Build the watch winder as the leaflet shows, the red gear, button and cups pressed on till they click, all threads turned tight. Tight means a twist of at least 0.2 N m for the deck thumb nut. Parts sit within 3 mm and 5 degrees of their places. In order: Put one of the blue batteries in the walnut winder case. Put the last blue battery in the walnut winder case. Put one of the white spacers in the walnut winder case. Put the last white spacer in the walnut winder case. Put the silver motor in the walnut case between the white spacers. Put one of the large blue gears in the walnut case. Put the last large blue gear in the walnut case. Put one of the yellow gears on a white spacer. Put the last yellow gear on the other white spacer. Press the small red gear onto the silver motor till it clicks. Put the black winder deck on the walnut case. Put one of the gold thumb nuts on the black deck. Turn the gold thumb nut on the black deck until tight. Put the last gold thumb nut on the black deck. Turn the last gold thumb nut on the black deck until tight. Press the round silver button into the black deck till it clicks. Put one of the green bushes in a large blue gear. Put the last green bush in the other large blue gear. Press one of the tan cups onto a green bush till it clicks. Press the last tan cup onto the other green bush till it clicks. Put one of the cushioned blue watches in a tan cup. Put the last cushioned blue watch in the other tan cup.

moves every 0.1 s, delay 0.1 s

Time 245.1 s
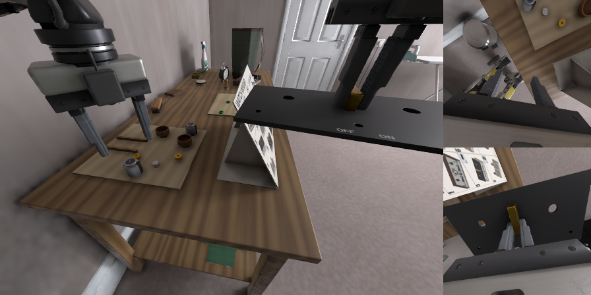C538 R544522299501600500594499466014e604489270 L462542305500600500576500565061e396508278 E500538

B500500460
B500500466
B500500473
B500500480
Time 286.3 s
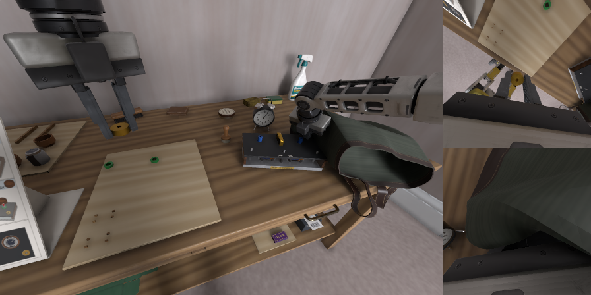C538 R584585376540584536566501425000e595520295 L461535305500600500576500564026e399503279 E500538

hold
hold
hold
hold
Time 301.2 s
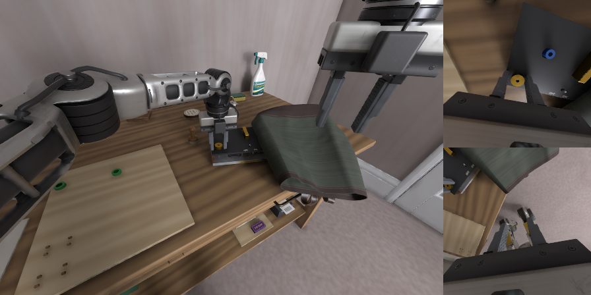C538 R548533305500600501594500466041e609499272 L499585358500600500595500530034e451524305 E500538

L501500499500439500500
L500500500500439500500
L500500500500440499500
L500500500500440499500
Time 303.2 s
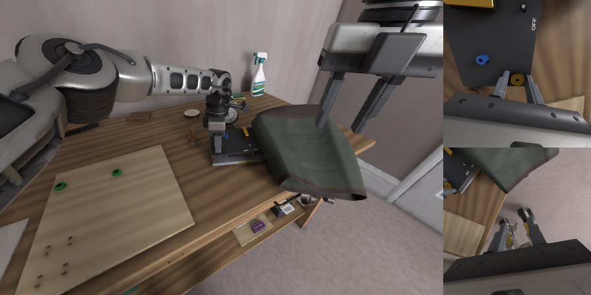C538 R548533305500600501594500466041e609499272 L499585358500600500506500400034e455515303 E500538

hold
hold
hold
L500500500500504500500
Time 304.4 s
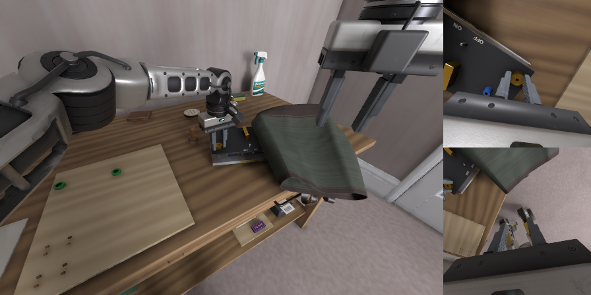C538 R548533305500600500594500466041e609499272 L499585358500600500407500463026e453519304 E500538

L499499499500560500500
L499499499501560500500
L499499499500561500500
L499499499500561500500
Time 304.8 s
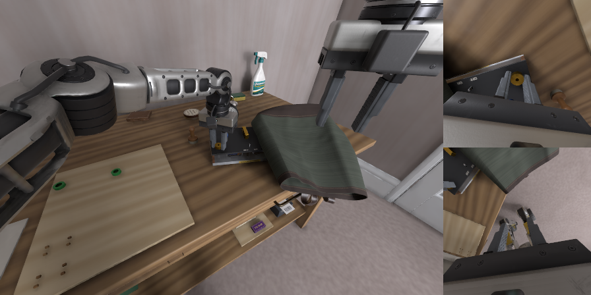C538 R548533305500600500594500466041e609499272 L500585358501600500413500549026e452521304 E500538

L499499499500561500500
L499499500500560500500e500500500
L498499500500560500500
L498499500501561500500
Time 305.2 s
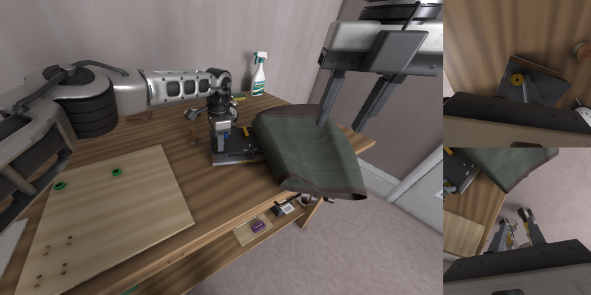C538 R548533305500600501594500466041e609499272 L500585358501600500484500599026e451523304 E500538

L498499500501561500500
L498499500501560501500
L498499500501560501500
L498499501501561500500
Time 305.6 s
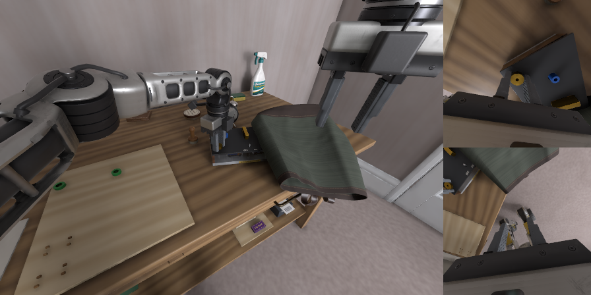C538 R548533305500600500594500466041e609499272 L500585358501600500567500574026e451524305 E500538

L499499501500561500500
L499499501501560500500
L499499501501560500500
L499499501501556500500
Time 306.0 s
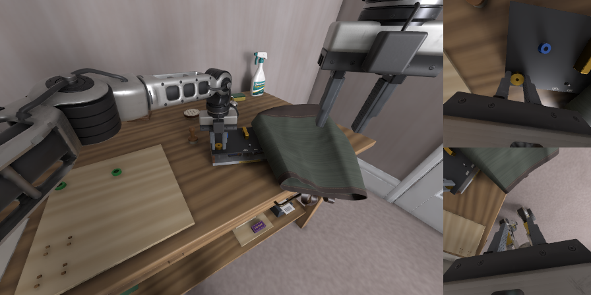C538 R548533305500600501594500466041e609499272 L500585358500600500600500494026e451526305 E500538

L499499501500536500500
hold
hold
hold
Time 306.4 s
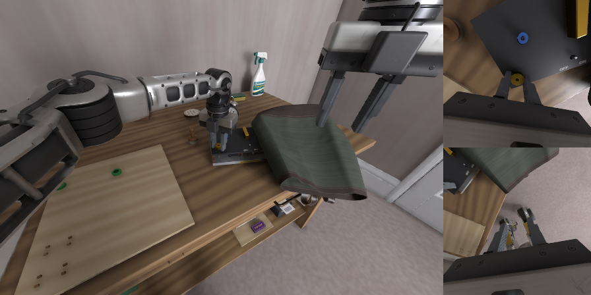C538 R548533305500600501594500466041e609499272 L499585358500600500588500453026e451527305 E500538

L499499501501500500510
L499499501501500500508
hold
hold
L501500499500486500500
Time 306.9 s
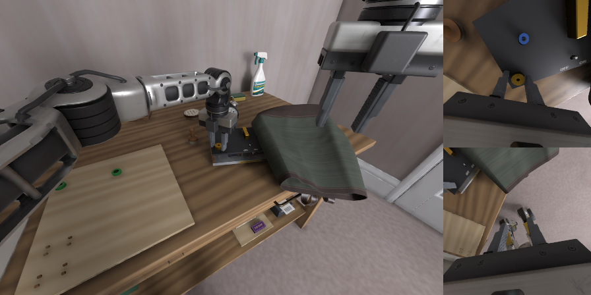C538 R548533305500600501594500466041e609499272 L499585358500600501588500452034e450526305 E500538

L501500500499462500500
L500500500499446500500e503495499
L500500500500441500500
L500499500500440500500
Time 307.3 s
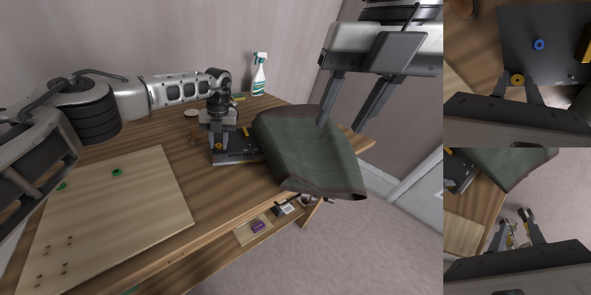C538 R548533305500600501594500466041e609499272 L499585358500600500600500498034e451525305 E500538

L500500500500439500500
L500500500500439500500
L501500499500439500500
L500500500500439500500
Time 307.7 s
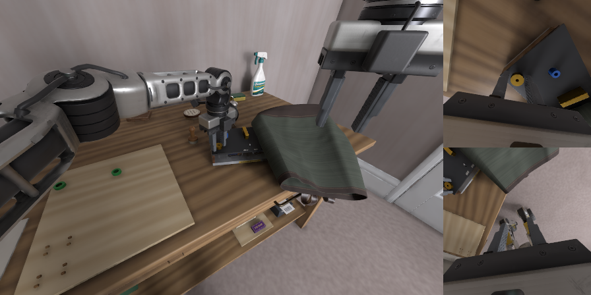C538 R548533305500600501594500466041e609499272 L499585358500600500564500576034e451524305 E500538

L500500500500440500500
L500500500500440500500
L500500500500439500500e502494499
L500500500500439500500
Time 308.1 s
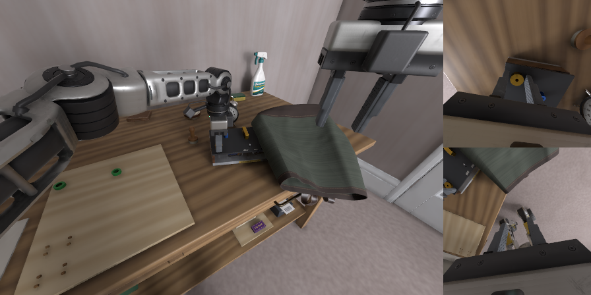C538 R548533305500600501594500466041e609499272 L499585358500600500481500598034e451523305 E500538

L500500500500440500500
L500500500500440500500
L500500500500439500500
L500500500500439500500
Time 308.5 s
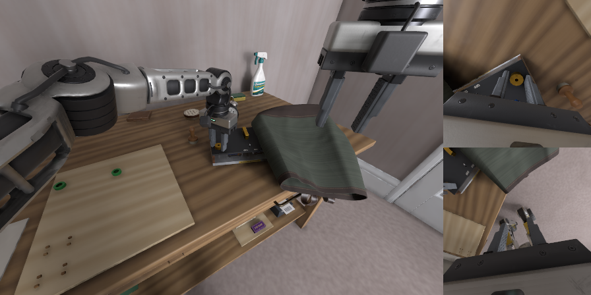C538 R548533305500600501594500466041e609499272 L499585358500600500411500546034e452521304 E500538

L500500500500439500500
L500500500500439500500
L500500500500440500500e504492498
L500500500500440500500
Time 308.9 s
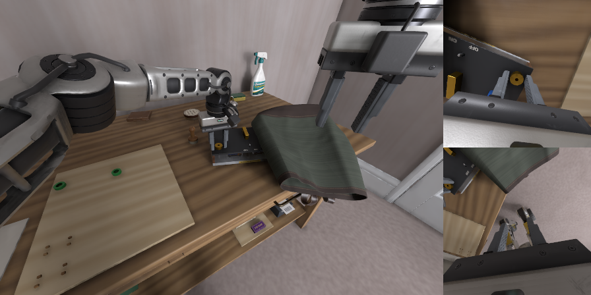C538 R548533305500600501594500466041e609499272 L499585358500600500409500459034e453519304 E500538

L500499500500439500500
L500500500500439500500
L500500500499440500500
L500500500499453500500
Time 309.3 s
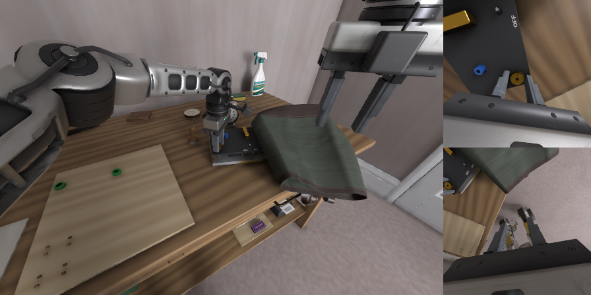C538 R548533305500600501594500466041e609499272 L499585358500600501475501403034e454517303 E500538

L500500500500477500500
L500501500500494500466
hold
L500501500500500500500
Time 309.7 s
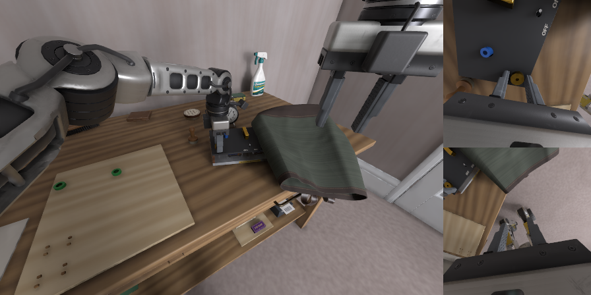C538 R548533305500600501594500466041e609499272 L499585358500600500518500402034e455516303 E500538

hold
L500500500500514500500
L500500500500537500500
L500500500501554500500
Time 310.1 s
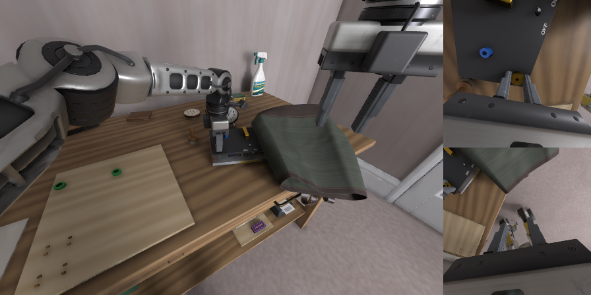C538 R548533305500600501594500466041e609499272 L499585358500600500510500401025e455516303 E500538

L500500500501560500500
L500500500500561500500
L500500500500561500500
L500500499500561500500
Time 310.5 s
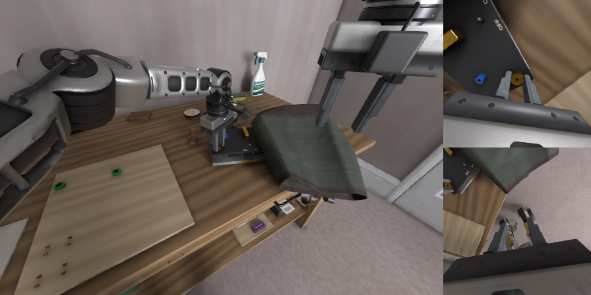C538 R548533305500600501594500466041e609499272 L499585358500600500433500426025e453518304 E500538

L500500499500560500500
L500500499500560500500
L499500500500561500500
L499500500500561500500e498501500
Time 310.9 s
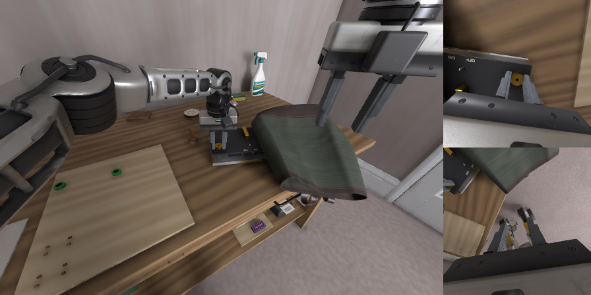C538 R548533305500600501594500466041e609499272 L500585358500600500400500506024e452521304 E500538

L499500500500561500500
L499500500500561500500
L499500500500560500500
L499500500500560500500
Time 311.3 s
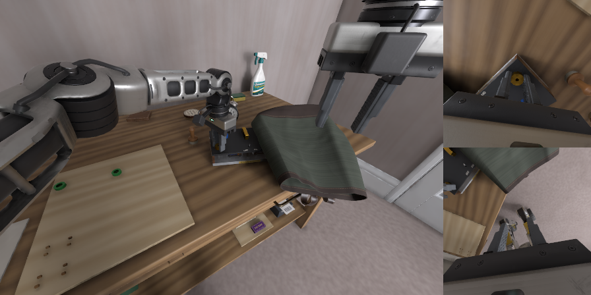C538 R548533305500600501594500466041e609499272 L500585358500600500443500582024e452522304 E500538

L499500500500561500500
L499500500500561500500
L499500500500561500500
L499500500500561500500
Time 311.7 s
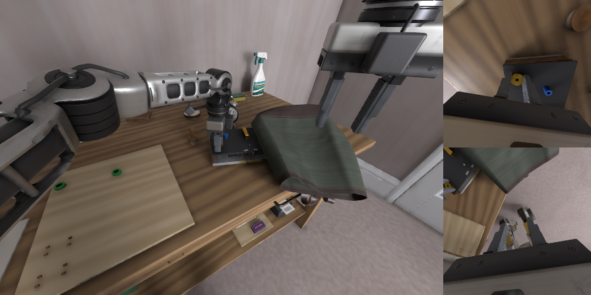C538 R548533305500600501594500466041e609499272 L500585358500600500528500596024e451524305 E500538

L499500500500560500500
L499500500500560500500
L499500500500561500500
L499500500500561500500
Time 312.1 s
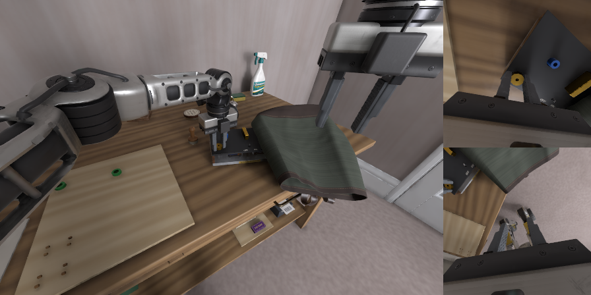C538 R548533305500600501594500466041e609499272 L500585358500600500592500538024e451526305 E500538

L499500500500561500500
L499500500500547500500
L499500500500523500500
hold
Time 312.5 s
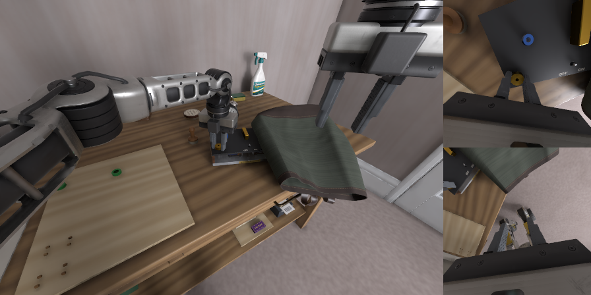C538 R548533305500600501594500466041e609499272 L500585358500600500591500458024e450527305 E500538

hold
L499500500500500499510
hold
hold
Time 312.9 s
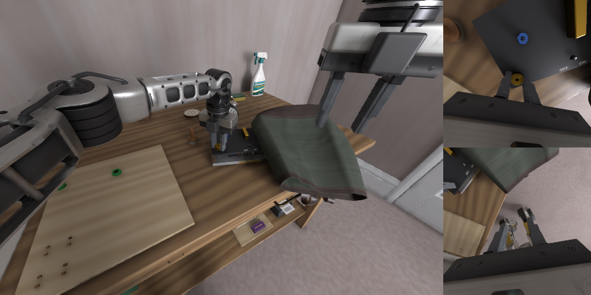C538 R548533305500600501594500466041e609499272 L499585358500600500588500453032e450527305 E500538

hold
L501500500500496500500
L501500500500475500500e502494499
L501500500500452500500
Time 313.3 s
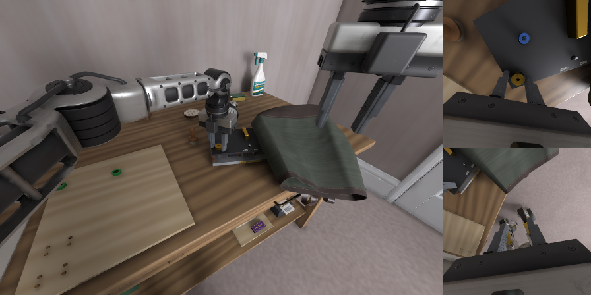C538 R548533305500600501594500466041e609499272 L499585358501600500589499455034e450527305 E500538

L500499500500442500500
L500500500499440500500
L500500500499439500500
L500500500500439500500
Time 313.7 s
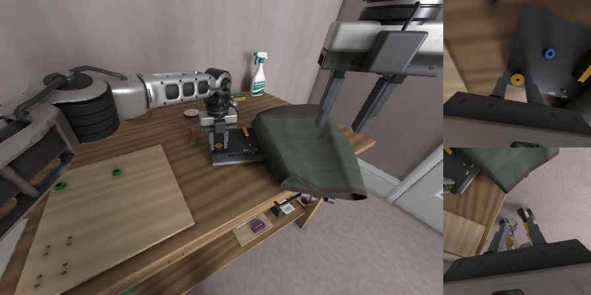C538 R548533305500600501594500466041e609499272 L499585358501600500595499530034e451525305 E500538

L500500500500440500500
L500500500500440500500
L500499500500440500500
L500499500500439500500
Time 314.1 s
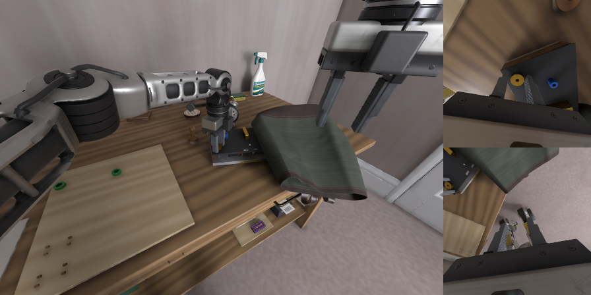C538 R548533305500600501594500466041e609499272 L499585358500600500536500593034e451524305 E500538

L500500500500439500500
L500501500500440500500e502494499
L500500500500440500500
L500499500500439500500
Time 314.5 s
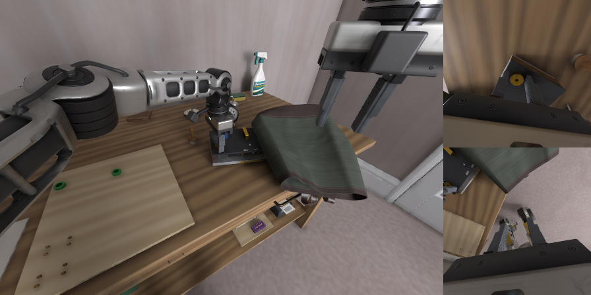C538 R548533305500600501594500466041e609499272 L499585358500600500450500586034e451522304 E500538

L500500500500439500500
L500501500500440500500
L500500500500440500500
L500500500500439500500
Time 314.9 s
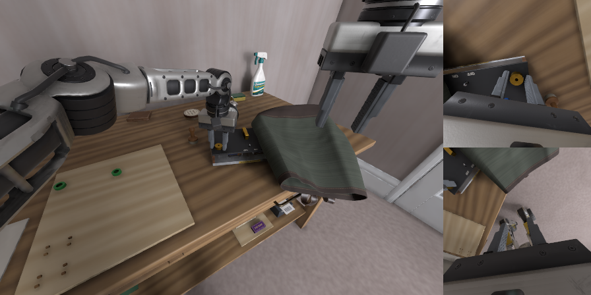C538 R548533305500600501594500466041e609499272 L499585358500600500401500515034e452521304 E500538

L500500500500439499500
L500500500500440500500
L500500500499440500500e505494498
L500500500499439500500
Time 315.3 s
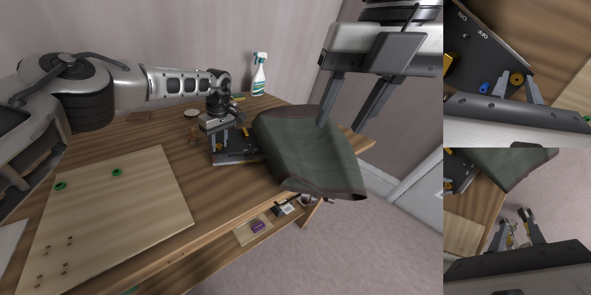C538 R548533305500600501594500466041e609499272 L499585358500600500427501432034e453519304 E500538

L500499500500439500500
L500500500500444500500
L500500500500465500500
L500500500500487500466
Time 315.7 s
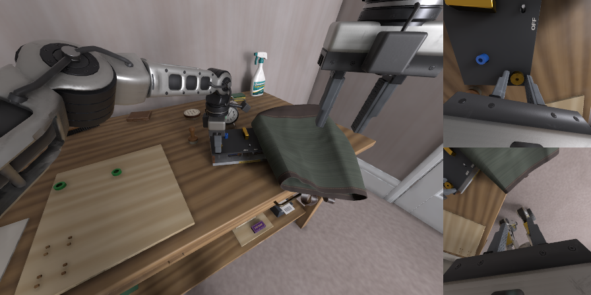C538 R548533305500600501594500466041e609499272 L499585358500600500505500400034e454517303 E500538

L500500500
L500501500500500500500
hold
L500501500500504500500
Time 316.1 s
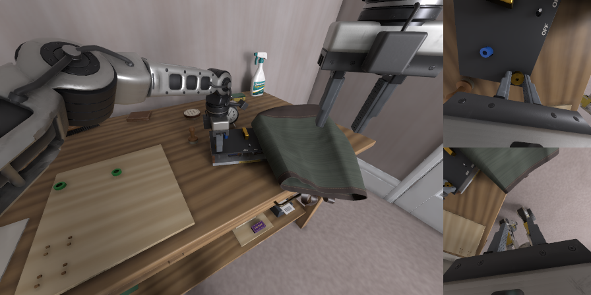C538 R548533305500600501594500466041e609499272 L499585358500600500517500401025e454516303 E500538

L500501500500524500500
L500501500500546500500
L500501500500558500500
L500501500500560500500
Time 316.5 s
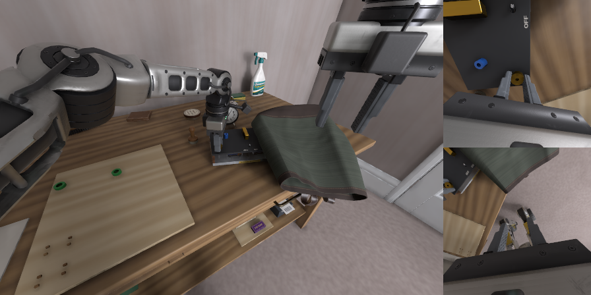C538 R548533305500600501594500466041e609499272 L499585358500600500472500404025e454517303 E500538

L500501500500559500500
L500501500500559500500
L500501500500559500500
L500500499500560500500
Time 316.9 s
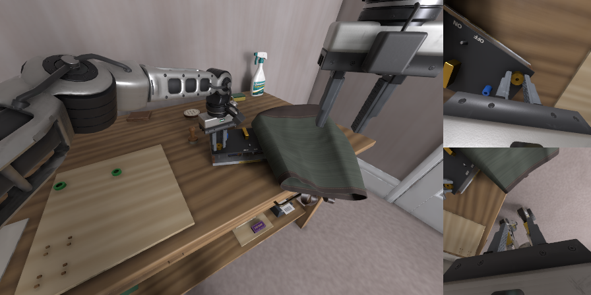C538 R548533305500600501594500466041e609499272 L499585358500600500408500460025e453520304 E500538

L499500499500560500500e497501500
L499500499500559500500
L499500500500559500500
L499500500500559500500
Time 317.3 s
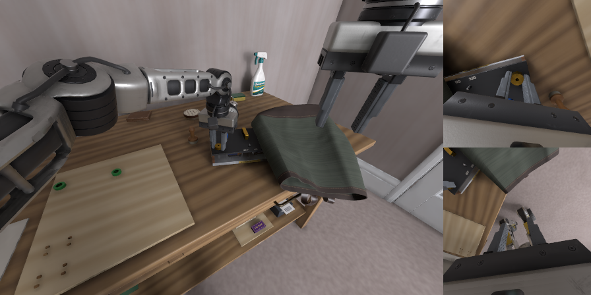C538 R548533305500600501594500466041e609499272 L500585358500600500411500545024e452521304 E500538

L499500500500559500500
L499500500500555500500
L499500500500535500500
L499500500500513500500
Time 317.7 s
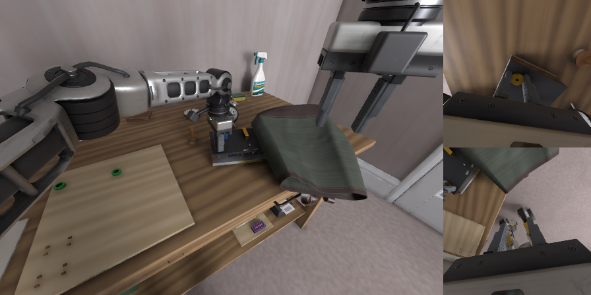C538 R548533305500600501594500466041e609499272 L500585358500600500471500596024e452523304 E500538

hold
hold
L499500500500521500500
L499500500500543500500
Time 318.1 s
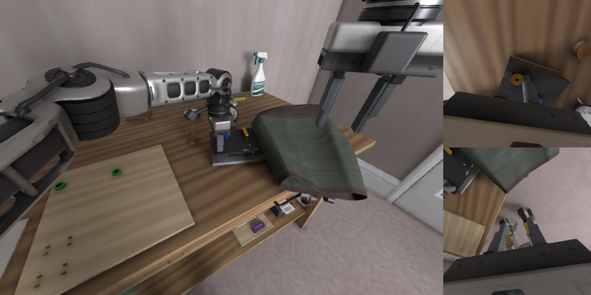C538 R548533305500600501594500466041e609499272 L500585358500600500479500598024e452523305 E500538

L499500500500551500500
L499500500500551500500
L499500500500552500500
L499500500500552499500
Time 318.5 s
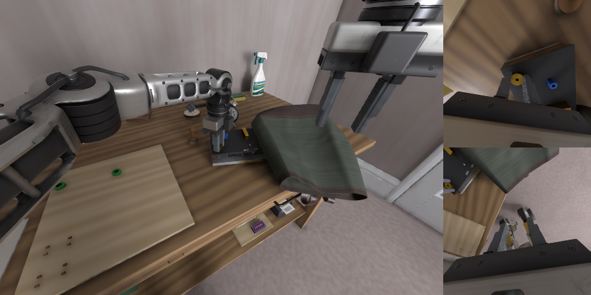C538 R548533305500600501594500466041e609499272 L500585358500600500551500586024e451525305 E500538

L499500500500552499500
L499500500500552500500e499498499
L499500500501552500500
L499500500501552500500
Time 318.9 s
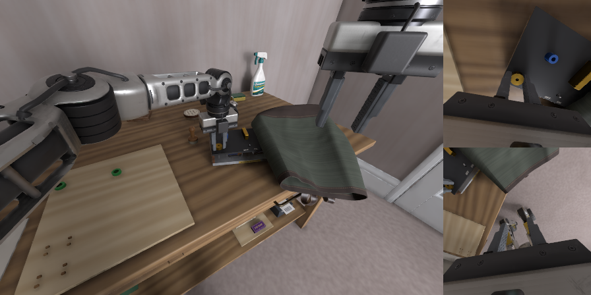C538 R548533305500600501594500466041e609499272 L500585358500600500597500526024e451525305 E500538

L499500500500552500500
L499500500500548500500
L499500500500530500500
L499500500500511500500
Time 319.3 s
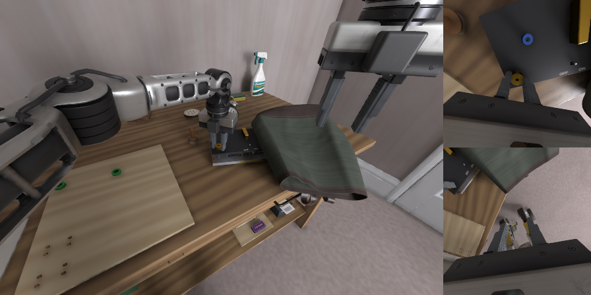C538 R548533305500600501594500466041e609499272 L499585358500600500590500457024e450526305 E500538

L499500500500502500500
hold
L499500500500500500510
hold
